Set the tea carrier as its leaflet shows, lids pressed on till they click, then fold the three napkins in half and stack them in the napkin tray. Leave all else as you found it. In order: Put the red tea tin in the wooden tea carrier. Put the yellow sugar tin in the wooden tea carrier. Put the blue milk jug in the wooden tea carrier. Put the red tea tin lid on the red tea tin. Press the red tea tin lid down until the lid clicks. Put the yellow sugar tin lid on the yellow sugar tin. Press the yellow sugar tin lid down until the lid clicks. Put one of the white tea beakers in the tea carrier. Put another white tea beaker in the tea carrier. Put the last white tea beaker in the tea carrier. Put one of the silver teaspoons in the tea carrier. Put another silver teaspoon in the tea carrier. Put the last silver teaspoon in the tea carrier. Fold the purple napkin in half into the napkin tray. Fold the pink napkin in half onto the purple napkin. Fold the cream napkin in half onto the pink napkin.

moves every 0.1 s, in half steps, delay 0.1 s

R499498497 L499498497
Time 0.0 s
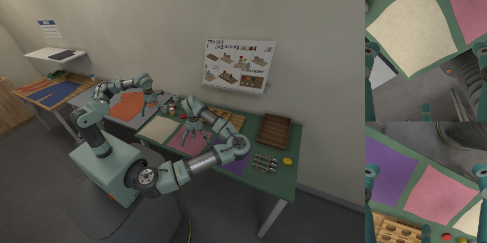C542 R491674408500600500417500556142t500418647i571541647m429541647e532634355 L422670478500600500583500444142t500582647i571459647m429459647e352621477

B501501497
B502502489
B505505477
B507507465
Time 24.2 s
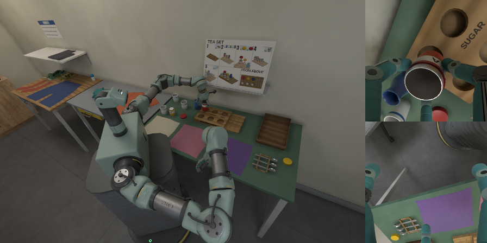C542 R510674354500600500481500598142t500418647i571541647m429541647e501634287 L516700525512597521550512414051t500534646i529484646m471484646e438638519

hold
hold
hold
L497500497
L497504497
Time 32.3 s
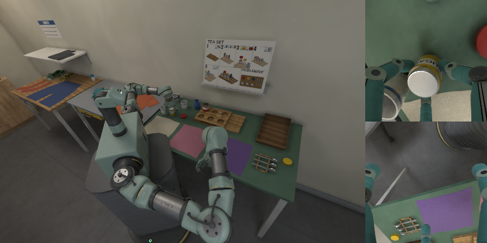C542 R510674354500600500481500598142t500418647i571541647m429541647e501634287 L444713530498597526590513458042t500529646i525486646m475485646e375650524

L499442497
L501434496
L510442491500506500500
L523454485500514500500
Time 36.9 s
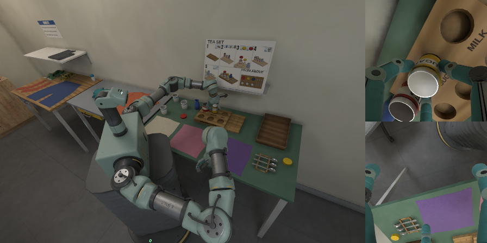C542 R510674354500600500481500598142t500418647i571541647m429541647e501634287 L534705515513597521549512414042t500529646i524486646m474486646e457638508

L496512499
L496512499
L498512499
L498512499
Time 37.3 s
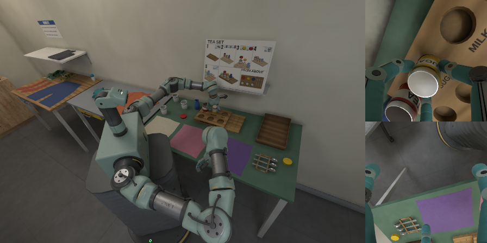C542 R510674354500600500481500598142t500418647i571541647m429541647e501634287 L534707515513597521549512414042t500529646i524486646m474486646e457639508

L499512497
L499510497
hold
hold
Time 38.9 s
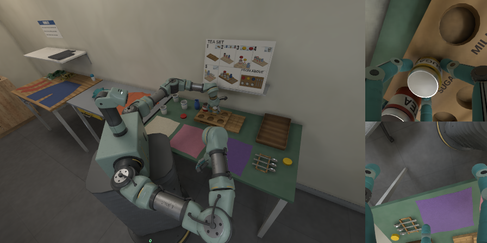C542 R510674354500600500481500598142t500418647i571541647m429541647e501634287 L534711515513597521549512414050t500533646i527484646m471484646e457641508

hold
Lm499499500
hold
Lm499500500
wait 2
L498482499
L498468499503500499500
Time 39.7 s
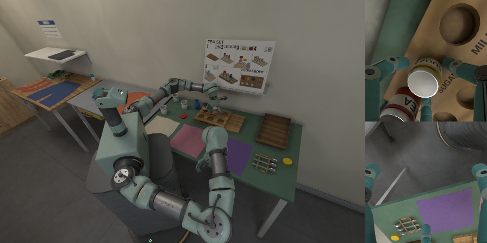C542 R510674354500600500481500598142t500418647i571541647m429541647e501634287 L534711515513597521549512414059t500537646i532482647m468482646e457641508

L497456497505500498500
L496454494
L491456486503500497500
L485464477t500501500i501499500m499499500
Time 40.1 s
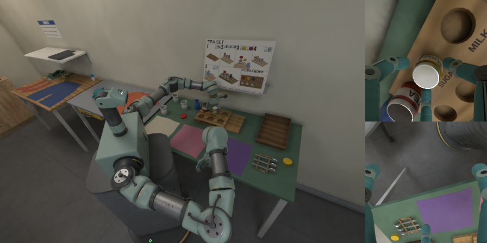C542 R510674354500600500481500598142t500418647i571541647m429541647e501634287 L534705514514596523549513414059t500537646i532482647m468482646e456638508

L475470460
L465472446t500502500
L459474435
L455474433
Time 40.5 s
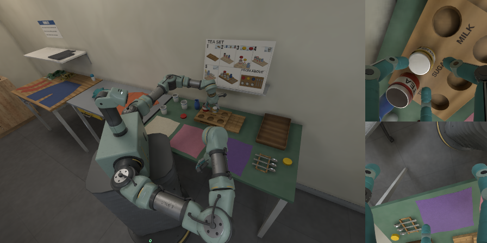C542 R510674354500600500481500598142t500418647i571541647m429541647e501634287 L531700509514596523550513414061t500538646i533481647m467481646e454634510

L453476445502504501500
L449480465500508500500
L444484502499518502500
L438488538499526502500i501499500m499499500
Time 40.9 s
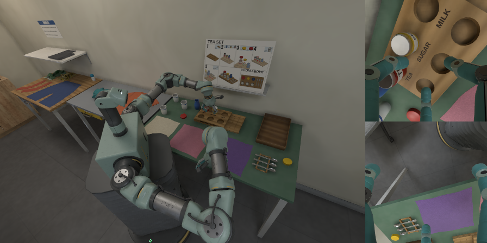C542 R510674354500600500481500598142t500418647i571541647m429541647e501634287 L524696499515596524548514413061t500539646i533481647m467481646e449631512

L434490560499534502500
L431492566500536500500
L431492566500536500500
L431492566499536502500t500501500i501500500m499500500
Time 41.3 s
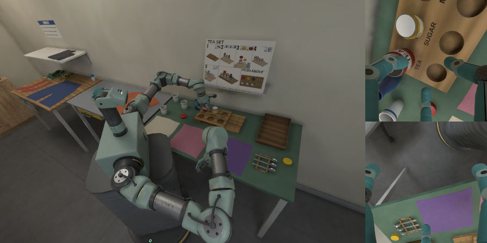C542 R510674354500600500481500598142t500418647i571541647m429541647e501634287 L513695507518596520532514406063t500539646i534480647m466480646e436632520

L431492566499536502500
L431492566499536502500
L431492566500536500500
L433492566500536500500t500501500
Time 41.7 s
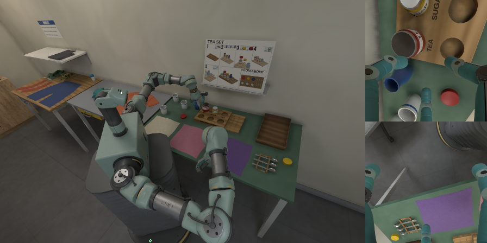C542 R510674354500600500481500598142t500418647i571541647m429541647e501634287 L501694518521596515511513401064t500540646i535480646m465480646e420634525

L433492566500536500500
L433492566499534502500
L437492561500534500500
L447492554500530500500
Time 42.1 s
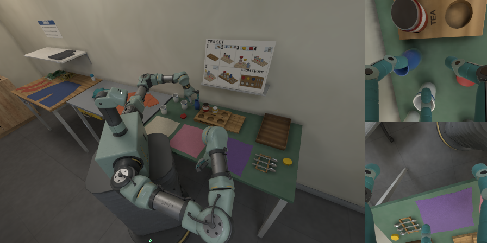C542 R510674354500600500481500598142t500418647i571541647m429541647e501634287 L490693530524596510490513401064t500541646i535480646m465480646e405638528

L472494543500522500500
L501498530502514501500
L529502520
L544504513
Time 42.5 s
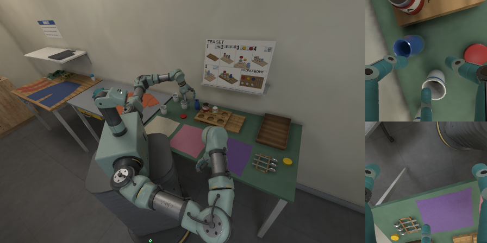C542 R510674354500600500481500598142t500418647i571541647m429541647e501634287 L484693538525597506476512404065t500541646i535480646m465480646e399640528

L551504512500500500500
L551504512
L548506510
L542510508
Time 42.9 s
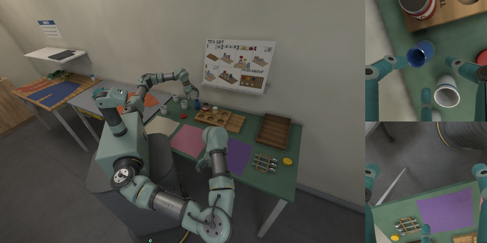C542 R510674354500600500481500598142t500418647i571541647m429541647e501634287 L492694541525597506475513404065t500541646i535480646m465480646e408638527

L528520505
L516530502
L504536500
L501540498
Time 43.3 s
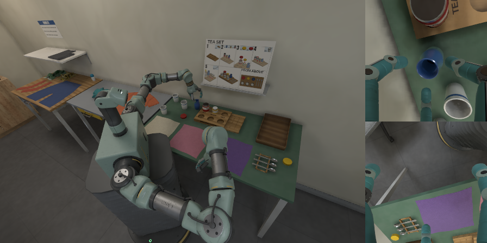C542 R510674354500600500481500598142t500418647i571541647m429541647e501634287 L499698543525597506475513404065t500541646i535480646m465480646e414637527

L499540497e513506499
L499542497
L498540499
L496540499
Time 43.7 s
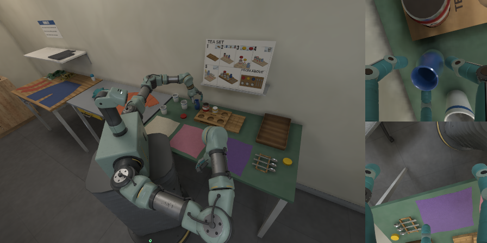C542 R510674354500600500481500598142t500418647i571541647m429541647e501634287 L499705543525597506475513404065t500541646i535480646m465480646e415639527

L496536499
L497530497
L499518497
hold
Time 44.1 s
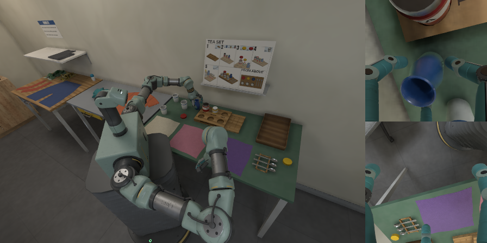C542 R510674354500600500481500598142t500418647i571541647m429541647e501634287 L499712543525597506475513404065t500541646i535480646m465480646e415641527

L499500497
hold
hold
Lt500492500i493504500m507504500
Lt500489500i490506500m510506500
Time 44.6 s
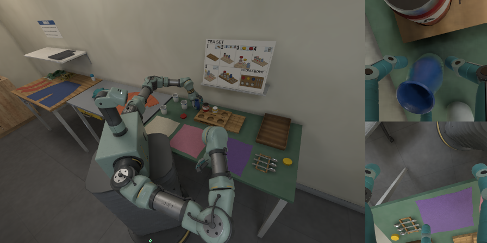C542 R510674354500600500481500598142t500418647i571541647m429541647e501634287 L499714543525597506475513404065t500541646i535480646m465480646e416642527

Lt500489500i491505500m509505500
Lt500497500i495502499m504502499
Lt500494498i490506496m509505497
Lt500489496i484510493m515509494
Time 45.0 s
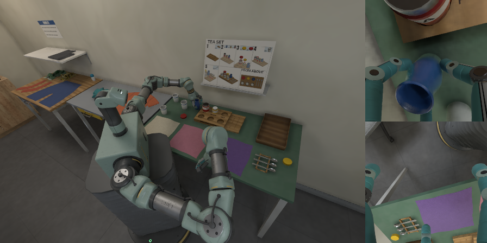C542 R510674354500600500481500598142t500418647i571541647m429541647e501634287 L499714543525597506475513404048t500532647i528483647m472484647e416642527

Lt500489496
hold
Li486509494
hold
hold
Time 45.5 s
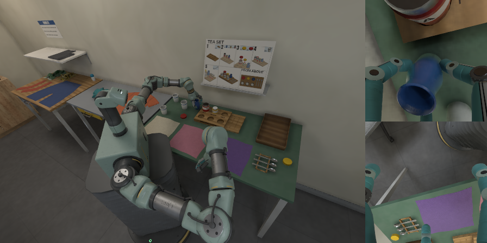C542 R510674354500600500481500598142t500418647i571541647m429541647e501634287 L499714543525597506475513404046t500531646i527485646m473485646e416642527

L499478497
L499462497
L499444497
L497438497
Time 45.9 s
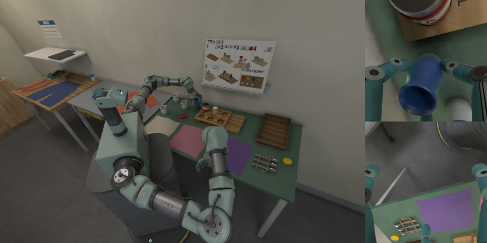C542 R510674354500600500481500598142t500418647i571541647m429541647e501634287 L499710543525597506474513404046t500532646i527485646m473485646e415641527

L495438491500498500500
L491446484500494500500
L480460462500486500500
L471472443500478500500
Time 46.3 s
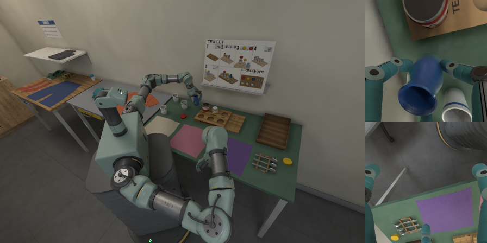C542 R510674354500600500481500598142t500418647i571541647m429541647e501634287 L498701541525597507476513404046t500532646i526485646m473485646e414638527

L461482425500470500500
L456486416500466500500
L455486412500464500500t500489496i487509495m515507494
L460488411500464500500
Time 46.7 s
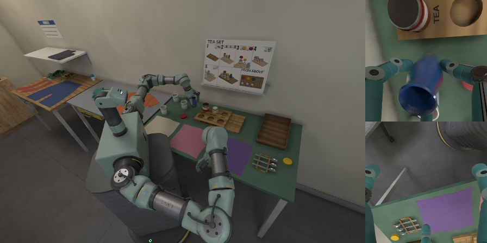C542 R510674354500600500481500598142t500418647i571541647m429541647e501634287 L492698529524597511494513401046t500532646i526485646m473485646e408638527

L483490416499464502500
L512492421499464502500
L540494425499464502500e584476488
L556496428497464501500e600474481
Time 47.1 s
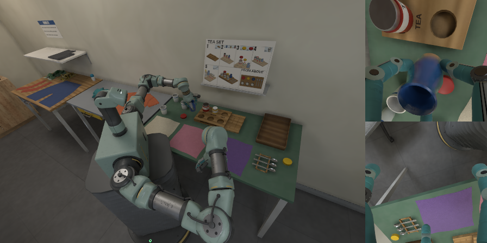C542 R510674354500600500481500598142t500418647i571541647m429541647e501634287 L490697515520597516515513402046t500532646i527485646m474485646e409638527

L564496430497464501500e606476475
L566496431497464501500e609478468
L566496431499466502500
L565496433500468500500
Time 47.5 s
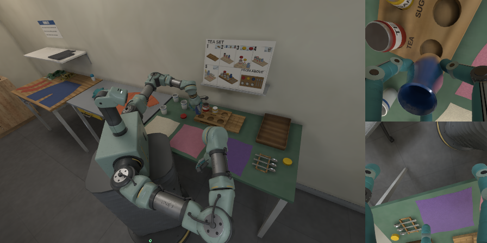C542 R510674354500600500481500598142t500418647i571541647m429541647e501633287 L501697504516597519535512407046t500532646i527485646m474485646e426634524

L568498441500474500500
L572500453498482499500
L575502463498490499500
L576502470
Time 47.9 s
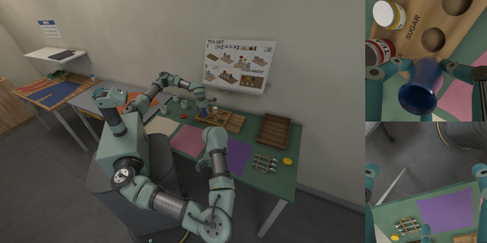C542 R510674354500600500481500598142t500418647i571541647m429541647e501634287 L513698494512597520548512413046t500532646i527485646m474485646e442632517

L577502474501498498500
L579504475
L579504475
L578504477
